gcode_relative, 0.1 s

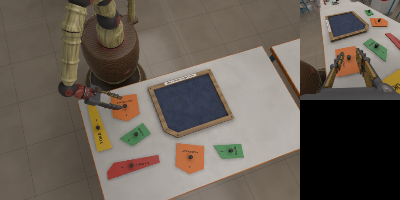R 452 -209 96, 45 65 -61, 82 -57 0, 42. Base. Camera 896 -401 1346, -27 25 -93, 57 82 6

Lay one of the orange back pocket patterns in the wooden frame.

G91 G1 X0.3 Y0.0 Z-6.7
